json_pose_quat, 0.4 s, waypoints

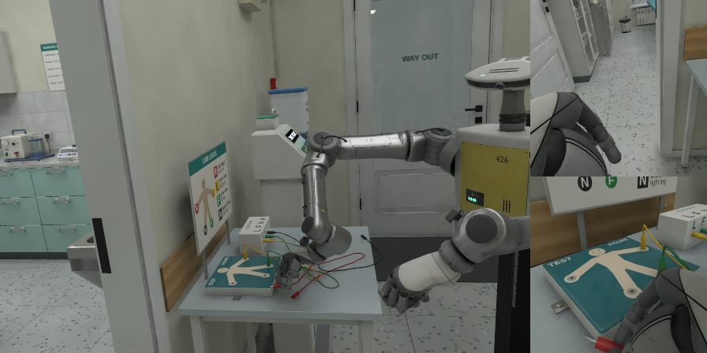R 693 -238 39, 57 3 -82, 4 -100 0, 0, tips 18 41 122, 19 62 123, 7 49 68, -11 46 60. L 601 207 185, -9 -42 -90, -97 22 0, 10, tips 17 -32 123, 18 -70 124, 7 -47 80, -11 -43 71. Base. Camera 1110 829 652, -34 -91 -23, -93 37 -8
{"right": {"position": [0.693, -0.238, 0.039], "rotation": [0.007, -0.953, -0.020, -0.301], "gripper": 0.000, "thumb": [0.018, 0.041, 0.122], "index": [0.019, 0.062, 0.123], "middle": [0.007, 0.049, 0.068], "ring": [-0.011, 0.046, 0.060]}, "left": {"position": [0.601, 0.207, 0.185], "rotation": [0.171, 0.608, -0.763, 0.138], "gripper": 0.010, "thumb": [0.017, -0.032, 0.123], "index": [0.018, -0.070, 0.124], "middle": [0.007, -0.047, 0.080], "ring": [-0.011, -0.043, 0.071]}, "base": [0.000, 0.000, 0.000]}

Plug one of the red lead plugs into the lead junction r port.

{"right": {"position": [0.664, -0.292, 0.081], "rotation": [0.015, -0.955, 0.001, -0.297], "thumb": [0.019, 0.053, 0.117], "index": [0.021, 0.051, 0.118], "middle": [0.007, 0.048, 0.068], "ring": [-0.011, 0.047, 0.060]}, "left": {"rotation": [0.171, 0.608, -0.763, 0.137], "index": [0.018, -0.069, 0.124], "ring": [-0.011, -0.044, 0.070]}}
